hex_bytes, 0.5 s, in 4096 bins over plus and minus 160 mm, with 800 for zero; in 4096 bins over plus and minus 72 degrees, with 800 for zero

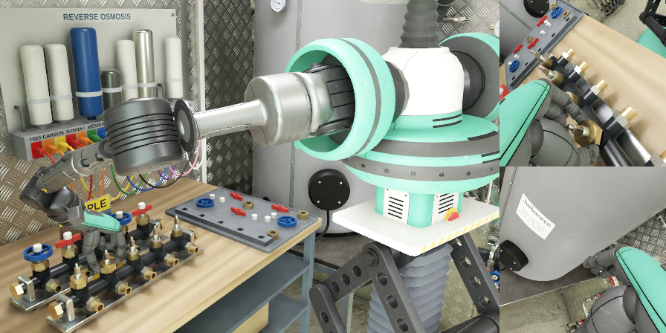R 448 110 1271, 0 100 -1, -13 1 99, 96, tips 15 -12 123, 21 106 124, 4 106 125, -13 107 122, -28 104 102. L -295 513 860, -1 100 1, -73 0 -68, 15, tips 15 -26 124, 15 -67 125, 7 -45 63, -10 -43 56, -22 -42 51. Base. Camera 597, 0 32 95, 100 -1 0

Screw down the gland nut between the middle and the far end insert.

80080080080080080000080080080080080080080080080080080080080080080080B8058008087F9E9DFFF800800800800800800800800800800800800800800800800800800
